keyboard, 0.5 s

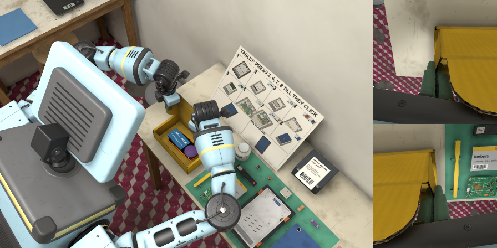R 62 1103 559, 1 100 -2, 76 -2 -65, 2. L -71 1101 720, -1 100 2, 47 3 -88, 2. Base. Camera 1261, 0 86 50, 100 0 0

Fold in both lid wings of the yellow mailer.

R> a27 f20 s7 i13 e15 l11 x2 L> a13 f19 s27 i7 q15 l15 x2
